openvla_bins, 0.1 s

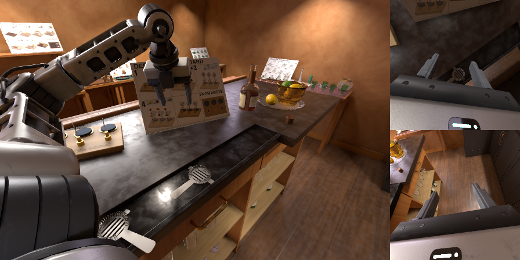R 519 84 124, 55 14 83, 76 32 -56, 76. L -57 -89 519, 12 62 77, 99 -5 -11, 69. Base. Head 48 30. Camera 381, 0 -87 -50

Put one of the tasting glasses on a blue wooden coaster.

128 128 128 128 128 128 177 128 130 129 126 130 126 160 128 128 128 128 128
